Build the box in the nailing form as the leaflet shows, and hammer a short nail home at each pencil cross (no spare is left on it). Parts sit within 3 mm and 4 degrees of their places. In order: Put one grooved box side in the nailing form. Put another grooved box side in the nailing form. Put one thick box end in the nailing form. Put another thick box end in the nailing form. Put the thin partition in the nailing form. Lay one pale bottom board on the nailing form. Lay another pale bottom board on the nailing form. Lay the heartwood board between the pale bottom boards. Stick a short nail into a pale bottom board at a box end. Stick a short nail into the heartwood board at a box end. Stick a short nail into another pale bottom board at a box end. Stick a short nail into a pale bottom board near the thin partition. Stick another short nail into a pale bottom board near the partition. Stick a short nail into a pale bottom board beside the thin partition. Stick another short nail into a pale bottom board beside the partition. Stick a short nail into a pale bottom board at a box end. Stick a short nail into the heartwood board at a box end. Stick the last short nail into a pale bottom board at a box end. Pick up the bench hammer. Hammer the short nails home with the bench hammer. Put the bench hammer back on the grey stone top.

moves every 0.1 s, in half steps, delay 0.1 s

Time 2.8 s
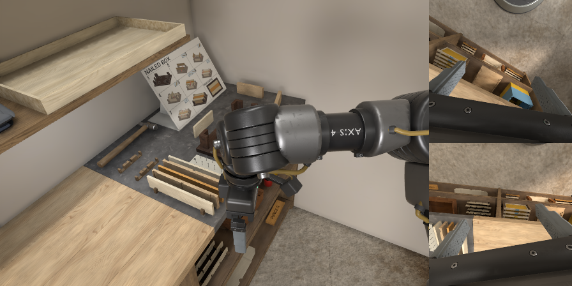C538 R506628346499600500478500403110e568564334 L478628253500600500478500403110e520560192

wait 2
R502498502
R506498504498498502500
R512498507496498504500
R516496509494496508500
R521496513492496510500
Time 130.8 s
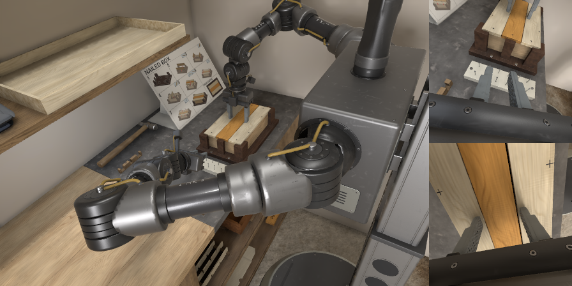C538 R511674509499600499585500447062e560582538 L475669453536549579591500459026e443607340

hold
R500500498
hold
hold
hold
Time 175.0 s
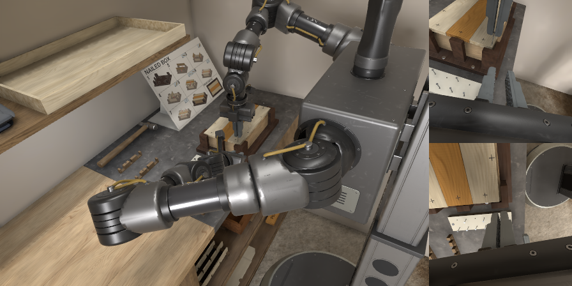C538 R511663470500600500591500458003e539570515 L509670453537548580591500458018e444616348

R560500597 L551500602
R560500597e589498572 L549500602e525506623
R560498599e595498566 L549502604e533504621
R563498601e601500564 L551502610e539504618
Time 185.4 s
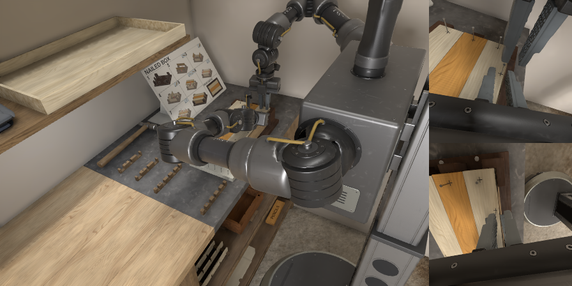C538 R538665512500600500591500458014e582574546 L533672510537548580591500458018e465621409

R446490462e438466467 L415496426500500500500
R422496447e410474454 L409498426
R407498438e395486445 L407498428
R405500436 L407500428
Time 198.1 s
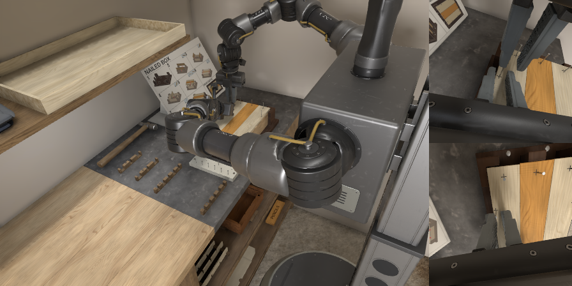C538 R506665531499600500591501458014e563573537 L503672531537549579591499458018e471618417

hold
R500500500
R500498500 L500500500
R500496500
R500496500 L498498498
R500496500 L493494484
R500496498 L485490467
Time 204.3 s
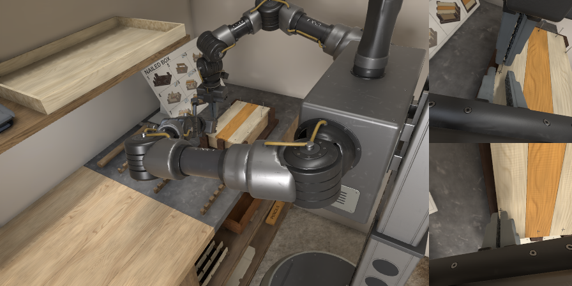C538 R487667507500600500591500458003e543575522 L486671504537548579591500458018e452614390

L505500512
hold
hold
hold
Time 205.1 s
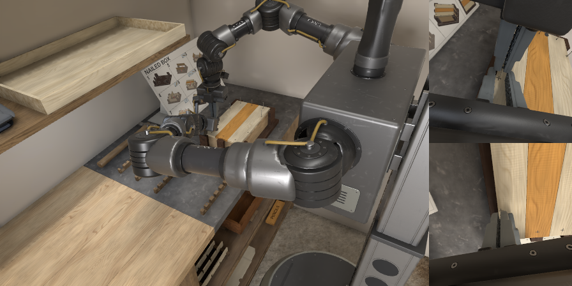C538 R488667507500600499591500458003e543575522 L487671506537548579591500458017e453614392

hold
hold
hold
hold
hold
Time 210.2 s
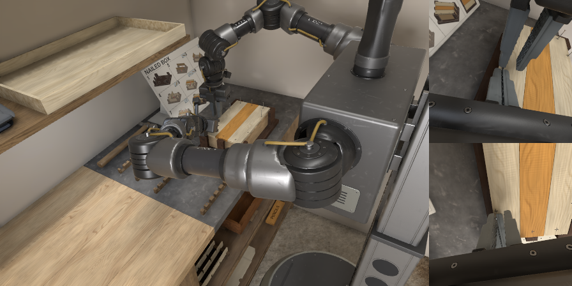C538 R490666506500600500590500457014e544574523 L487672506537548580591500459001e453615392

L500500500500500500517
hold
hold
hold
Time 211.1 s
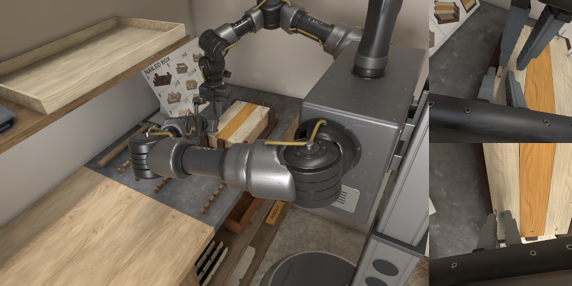C538 R490665506500600500590500457014e545574523 L487672506537548580591499459018e453615392

R500496500 L493496482
R500494496 L490490458
R501490486 L495490426
R504488466 L502494402
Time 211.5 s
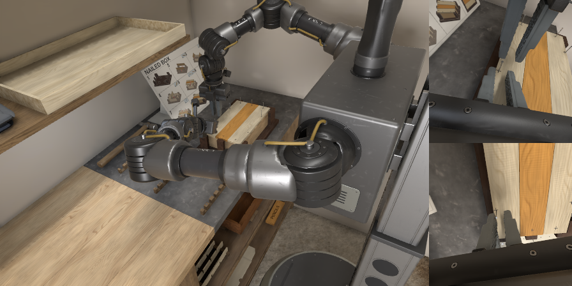C538 R490664506500600500590500457014e545573523 L486671501536548580591500459018e451615389

R509490434 L509496387
R512496407502500500500 L515496385
R513500395 L515498385
R513500393502498498500 L515498385e484490403
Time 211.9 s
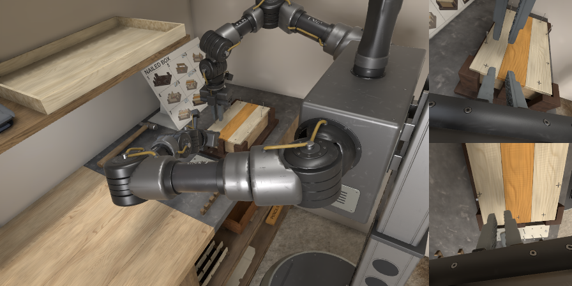C538 R492663493500600501590500457014e543572521 L488670480536548580591500459018e445614371

R513500395502498498500e461478442 L515498387
R513500393502500498500e461472434 L515496387
R515500395e461478432 L515498385
R513500393502500500500e461496436 L515498385
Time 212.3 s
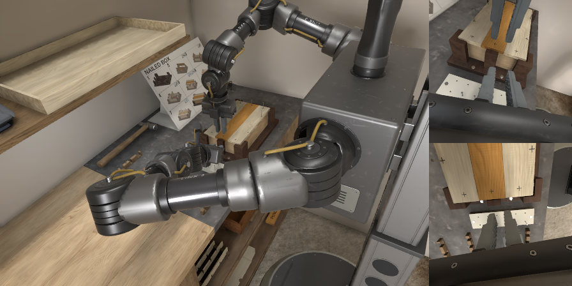C538 R494663472501600503591500458014e536569510 L491669458536548580591500459018e443612351

R513502395e461502434 L515498387
R512516405502500498500 L513498395
R509544432 L512498415
R506570460 L509498442
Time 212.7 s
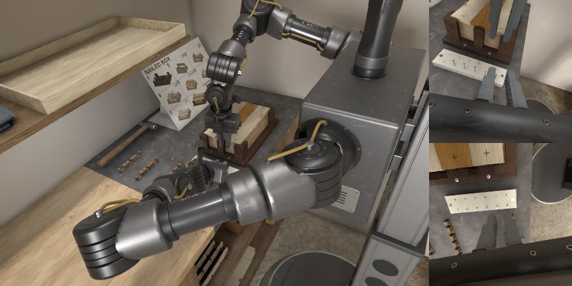C538 R497665453502600504591500458014e528569498 L493669437536548580591500459018e445611330

R503586486
R502586498 L502502494498500500500
R500578502
R500562500 L500500500
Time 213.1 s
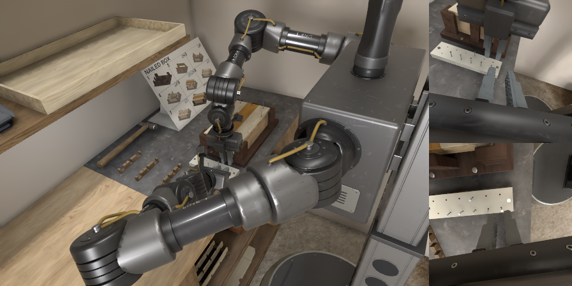C538 R497680450502600504591499458014e523581493 L494669431536548580591500459018e447611322

R500542498
R500522500
hold
R500502502
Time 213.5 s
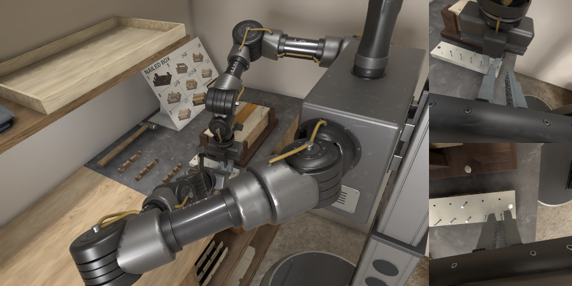C538 R497688449502600504591500458014e522588493 L494669431536548580591500459018e447611322

hold
hold
R500500500500500500486
hold
hold
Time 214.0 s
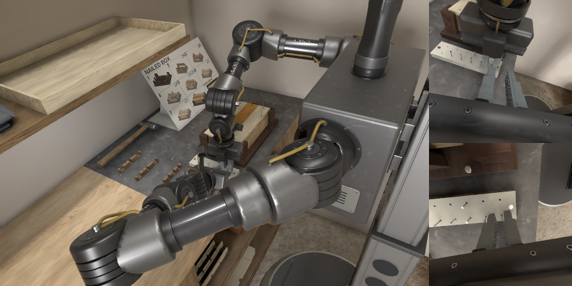C538 R497688450502600504591500458008e522589493 L494669431536548580591500459018e447611322

hold
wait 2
R500488500 L500500502500502500500
R502472500 L502500504
R500442500498500502500 L502500504500502502500
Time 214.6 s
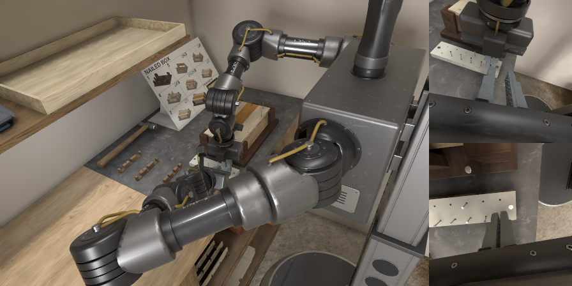C538 R497688450502600504591500458003e522588493 L494669431536548580591499459018e447611322

R502416500496500502500
R504396504494500502500 L504500506
R511398516494500502500 L509500518
R526428547 L522502551
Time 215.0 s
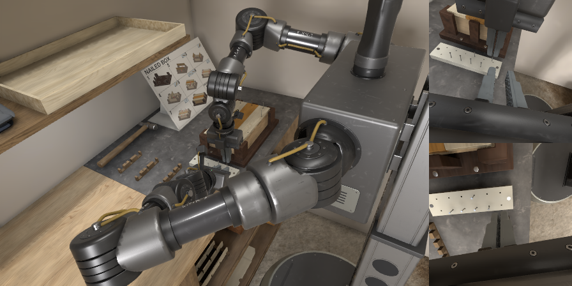C538 R498673450501600502591500458003e525578496 L495669432537549579591500458018e447611323

R545466578 L538504582
R558494600 L549504604e482522627
R561500603 L549504608e490516633
R561502601 L551502610e500516638
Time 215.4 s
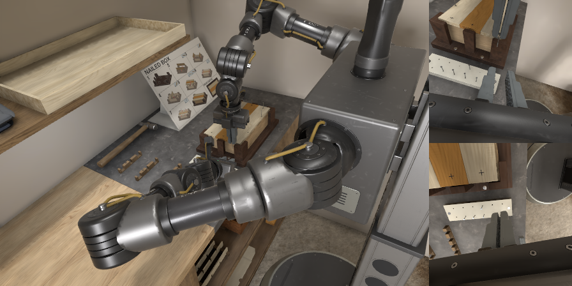C538 R505664462500600500591501458003e534572510 L501670445537549579591500458018e444614339

R558500598 L551502612e510518636
R554506590 L553504612e520518635
R548510580 L551504612e526514627
R530518551 L544504594e527510603
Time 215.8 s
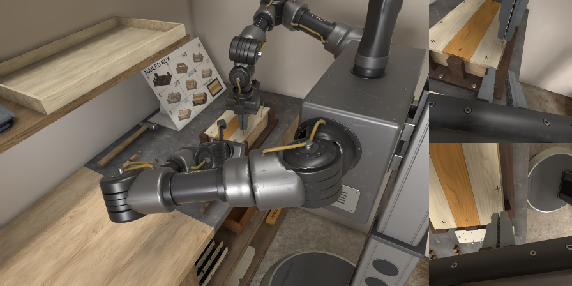C538 R516664481500600500591500458002e549571527 L510670467537549579591500458018e445617366

R513516521 L533502571e523504577
R502512500 L520500547
L513500533
L511500524
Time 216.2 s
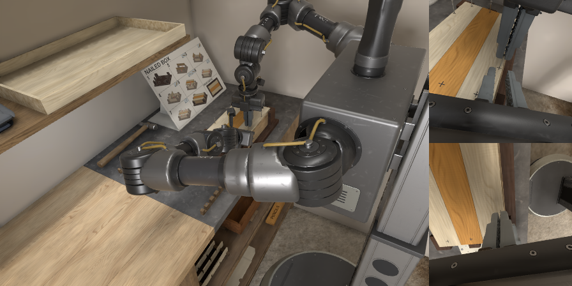C538 R520667488500600500591500458003e554574532 L518671482537549579591500458018e450619383

L511500518
L505500512
L500500504
hold
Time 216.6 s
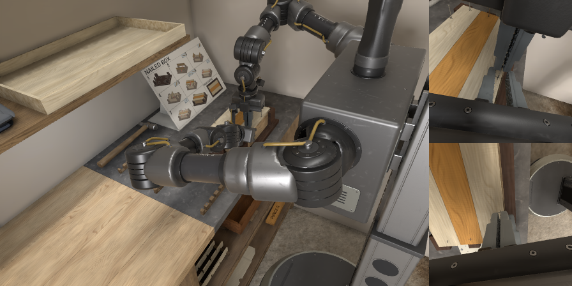C538 R520667488500600500591500458003e554574531 L519671486537549579591500458018e451619387

hold
hold
hold
L500500500500500500482
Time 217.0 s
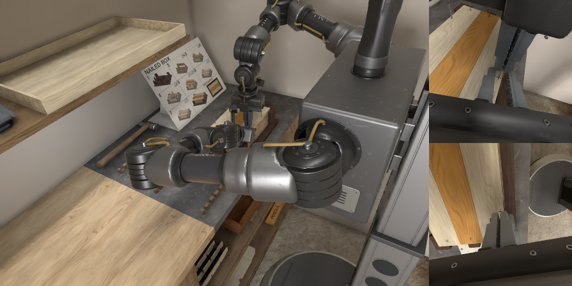C538 R520667488500600500591500458003e554574531 L519671486537549579591500458018e451619387

L500500498
hold
hold
hold
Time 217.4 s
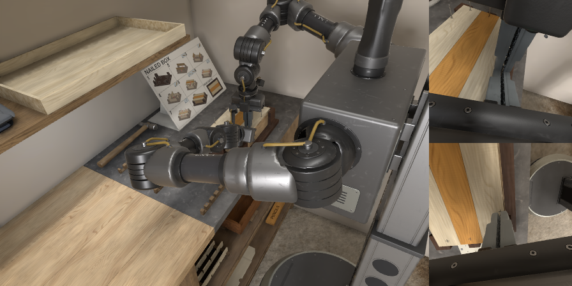C538 R520667488500600500591500458003e554574531 L519671486537549579591500458001e451619387

hold
hold
R500500500500500500511
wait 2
L500500500
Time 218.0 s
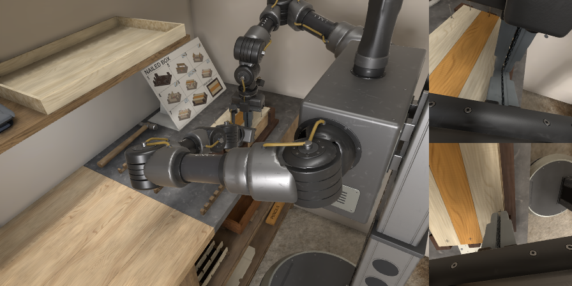C538 R520667488500600500591500458009e554574531 L519671486537549579591500458001e451619387

hold
hold
R500496500
R500490500
R506486498500498500500 L500502500502498498500
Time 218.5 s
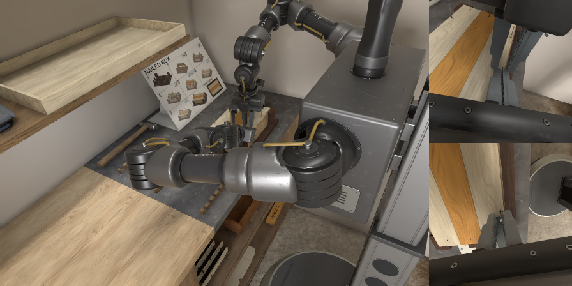C538 R520667488500600500591500458014e554574531 L519671486537549579591500458001e451619387

R514490493 L500504502
R518498493
R510504496
R504510498 L500502500
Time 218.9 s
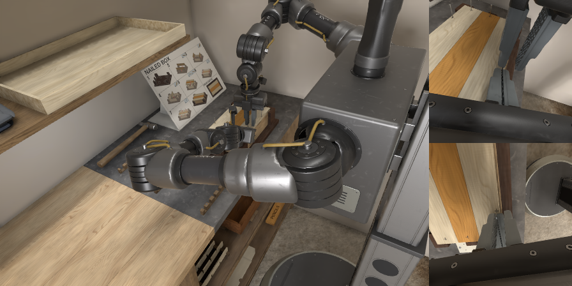C538 R521665487500600500591500459014e555572532 L519671486536548580591500459001e452620386

R500514500
R502518502 L500504500
R502520502
R504530504 L500504502
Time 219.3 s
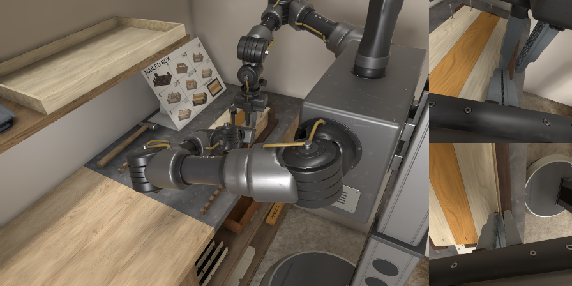C538 R522667487500600500591501459013e554574532 L519672487536547580591500459001e452621386

R504538504 L498504504
R504540506
R504540506
hold
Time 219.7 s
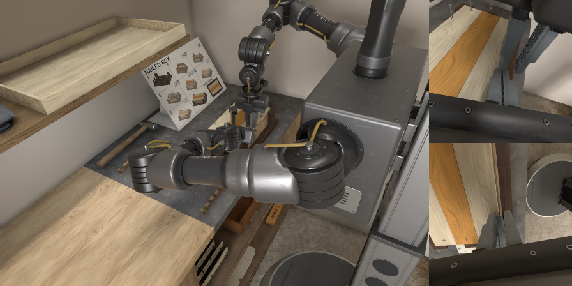C538 R522667487497600501591503459014e555575533 L519672486536547580591500459001e452621386

hold
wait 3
R504536504
R502528502 L498504502
R502516502e492502494
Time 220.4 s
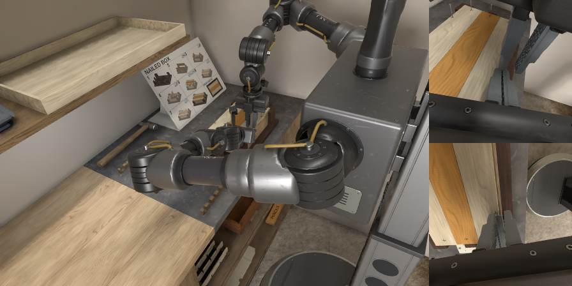C538 R522668487497600501591503458014e555575533 L519672487536548580591500459001e452621386

R500506500 L500504500
R498498500
R498490500
R498486500
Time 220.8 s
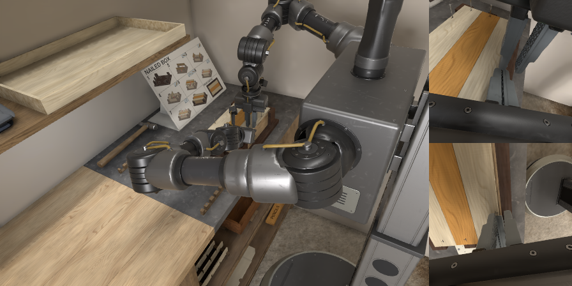C538 R522667487499600500591501459014e555573532 L519672487537547580591500459001e452621386

R500488500
hold
hold
hold
L500500500500500500500
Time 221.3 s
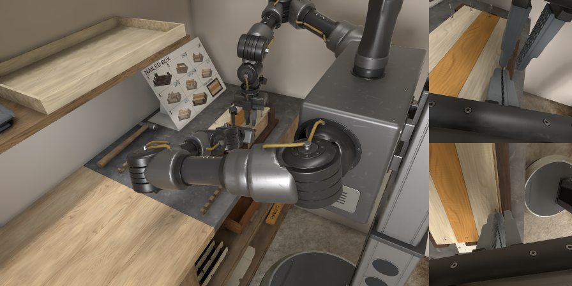C538 R522665487500600500591500458014e555572532 L519672487537547580591500459001e452621386

hold
hold
hold
L500500500500500500517
R500498500
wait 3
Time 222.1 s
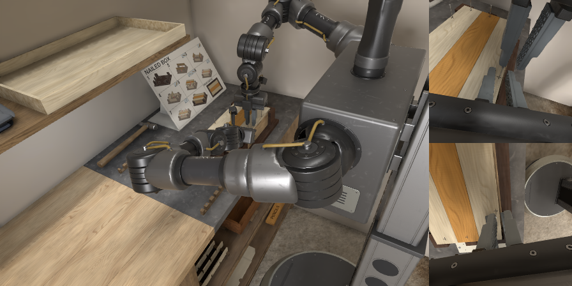C538 R522665487500600500591500459014e555572532 L519672487537547580591500459018e452621386

R500498500
hold
R500496498 L500502500498500502500
R500496498 L498500494
L493496482
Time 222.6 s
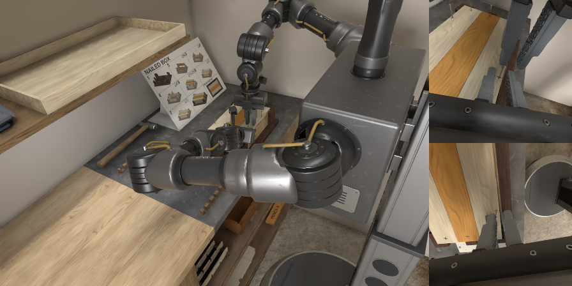C538 R522665487500600500591500458014e555571531 L519672487537547580591500459018e452621386

R498496498 L482492463
R492490490 L465492439
R479486475 L450494420
R456490452 L444496410
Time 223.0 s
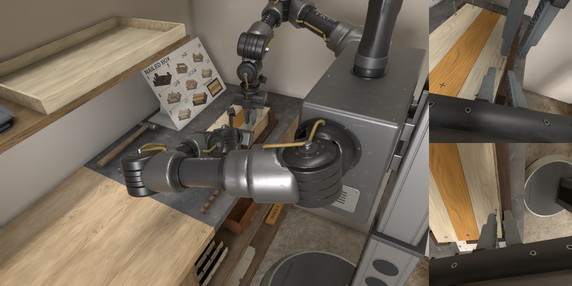C538 R521664486500600500591500458014e555571531 L516671480536548580591500459018e449620380

R439496431 L444496408e475482393
R431500423 L444498408e481478391
R429500423 L444498410
R431500423502500500500 L444496412
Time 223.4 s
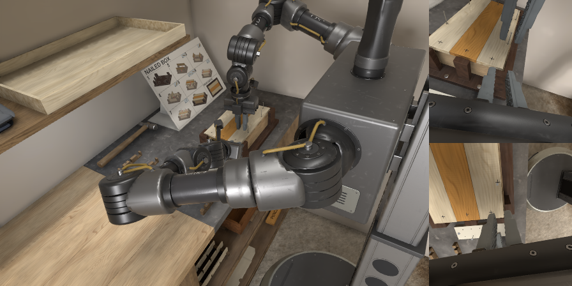C538 R511662475500600500591500458014e544570521 L505670463536548580591500459018e444617359

R431502423 L444498410
R431504423e442504412 L444498410
R439518433e453512424 L448500416
R458546454 L457498432
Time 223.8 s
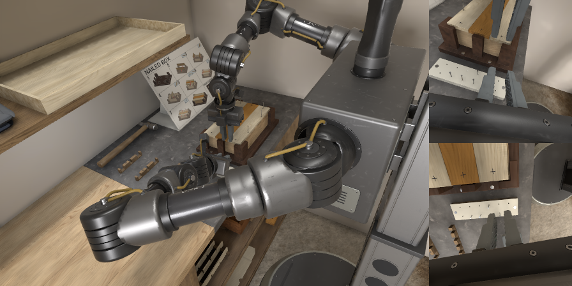C538 R498663460501600501591500458014e531571505 L494669445536548580591500459018e444613336

R479574477 L470498455
R492588494 L487500481
R498588500 L496502496
R500576500
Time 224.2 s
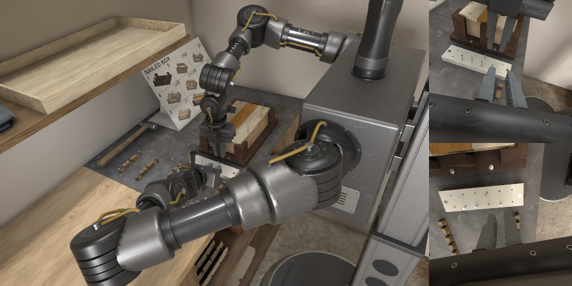C538 R492674453501600501591500458014e525580497 L488669435536548580591500459018e447611324

R500560500
R500538500
R502522500
hold
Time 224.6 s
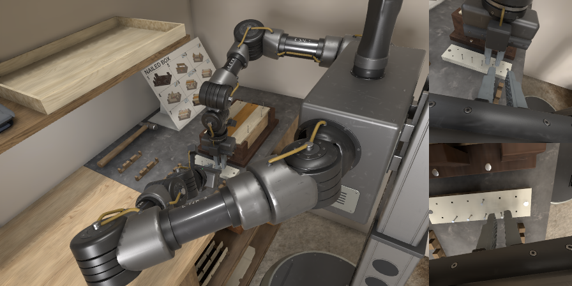C538 R492687453501600501591500459014e523589496 L488669435536548580591500459018e447611324

hold
R500500500
hold
R500500500500500500486
hold
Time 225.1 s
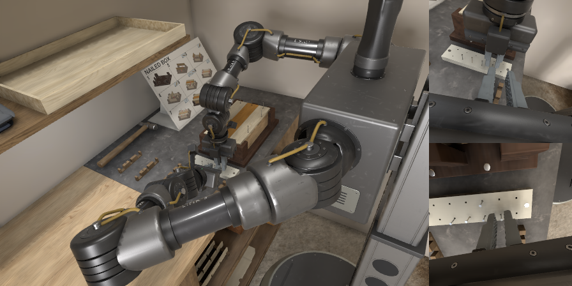C538 R492688453500600501591500459014e523590496 L488669435536548580591500459018e447611324

hold
hold
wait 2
R500490500 L502500504
R500476500 L504500506498502500500
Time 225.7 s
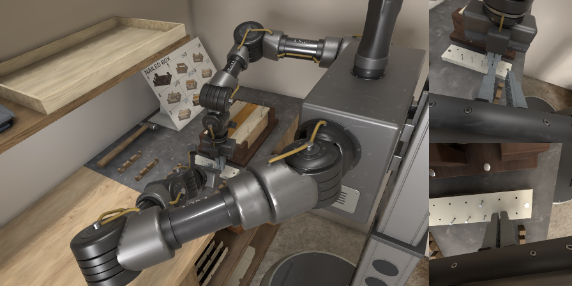C538 R492688453500600501591500459003e523590496 L488669435536548580591500459018e447611324

R500446500e506454500
R500422500 L502498504
R502400502498500500500 L502500502
R506398508498502500500 L506500510
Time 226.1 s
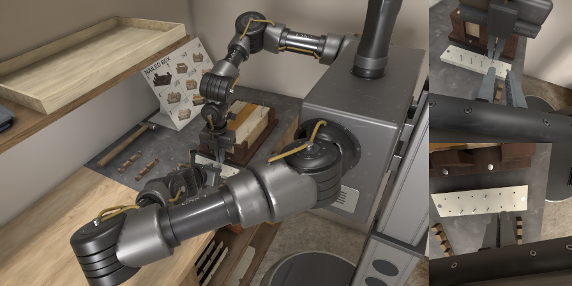C538 R491677453500600501591501458003e524583497 L488669436537549579591500458018e446611325

R524424537 L518502539e488502547
R541458566 L533502573e484512585
R556486590 L544502600e483514617
R558498596 L551504612e492520630
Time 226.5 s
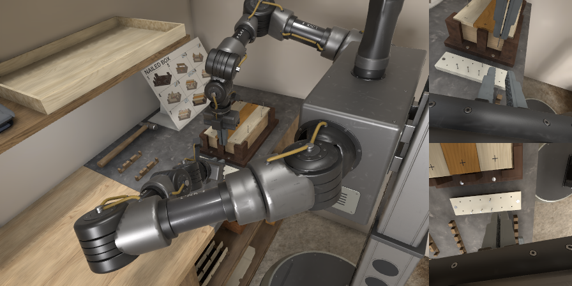C538 R497664461500600501591501458003e531572504 L492670445537548579591500458018e444612333

R554506586 L553502616e498516634
R545510568 L553504608e508520628
R528514541 L542502586e510512602
R513516517 L529502561
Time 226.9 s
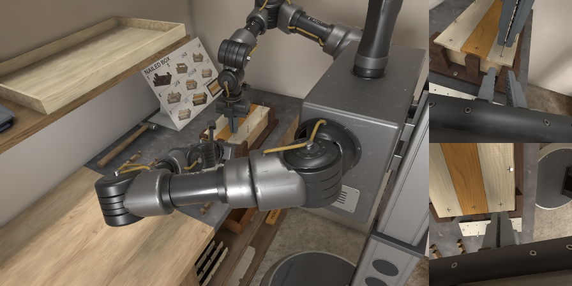C538 R506665477500600500591500458003e541572519 L502670467537549579591500457018e444615359

R500512502 L518500539
L513500529
R500500498 L511500524
L509500520
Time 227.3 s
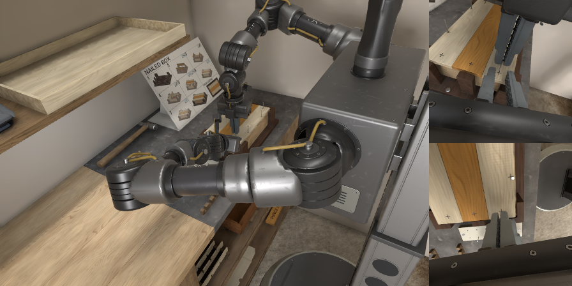C538 R507667478500600500591500458003e542574521 L506671475537549579591500458018e446616370

hold
L502500504
hold
hold
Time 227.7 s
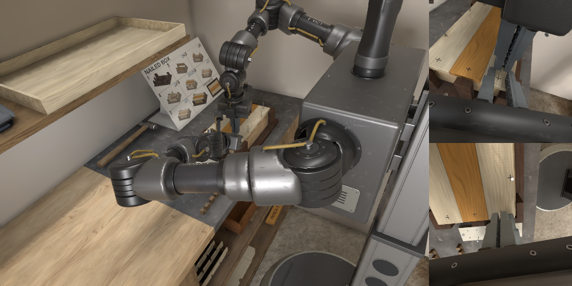C538 R507667478500600500591500458003e542574521 L507671477537549579591500458018e446617372

hold
L498500502502498500482
hold
hold
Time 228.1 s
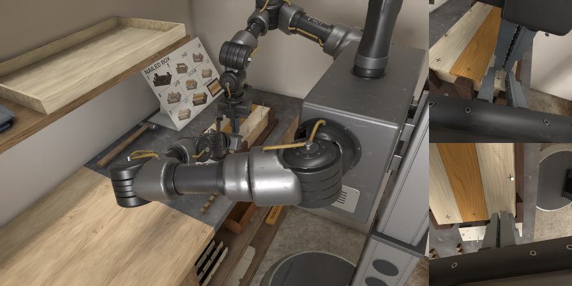C538 R507667478500600500591500458003e542574521 L507671477536548580591500458018e446617372

hold
L500498500
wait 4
R500500500500500500511
hold
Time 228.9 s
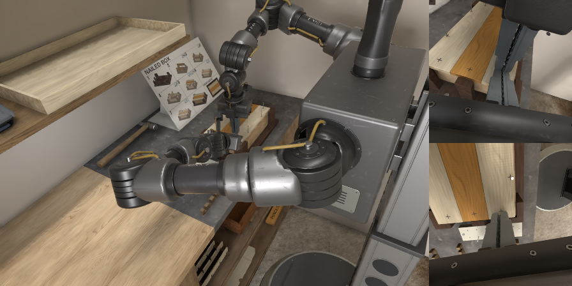C538 R507667478500600500591500458003e543573521 L507671477536548580591500459001e446617372

hold
hold
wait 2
R500498500
R500492500498498500500
